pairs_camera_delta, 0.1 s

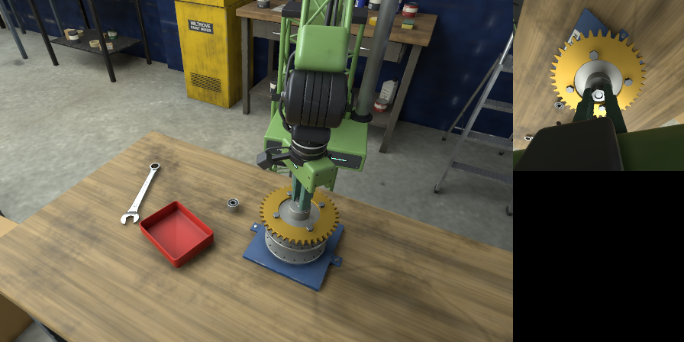R 91 70 670, -1 77 64, 41 59 -69, 18. Camera 617, 1 -76 -64

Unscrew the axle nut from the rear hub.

position x=-1 y=+1 z=+1 rotation rx=+0.1 ry=-5.4 rz=-4.5 grip=-18
